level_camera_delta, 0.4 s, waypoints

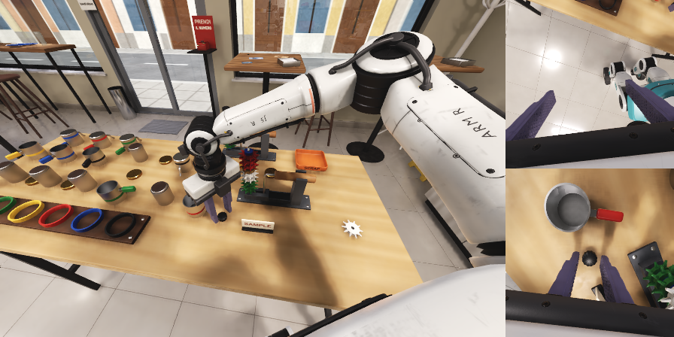R -92 430 278, 0 100 0, 70 0 71, 38. L -400 69 -24, 0 100 0, 95 0 32, 128. Base. Head -19 42. Camera 1309, 0 67 74, 100 0 0

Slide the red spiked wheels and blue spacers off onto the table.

R503384502500500500500 L500500500
